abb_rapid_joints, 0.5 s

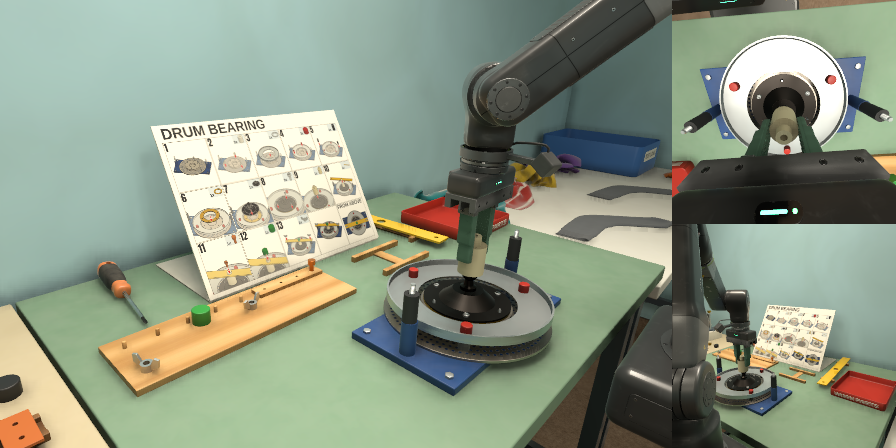R joints -36 20 110 0 49 36, 375 149 969, 0 0 -100, 0 100 0, 36. Torso joints 464. Base. Camera 76 754 1239, 65 -68 -34, -72 -70 2
MoveAbsJ [-36.1,20.3,110.4,-0.1,49.4,35.9], vmax, fine, tool0;
g_MoveTo 36.4;
Set_torso [464.4];
Set_base [0.0,0.0,0.0];

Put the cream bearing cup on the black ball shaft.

MoveAbsJ [-36.0,23.9,112.2,-0.1,43.9,35.8], vmax, fine, tool0;
g_MoveTo 0.0;
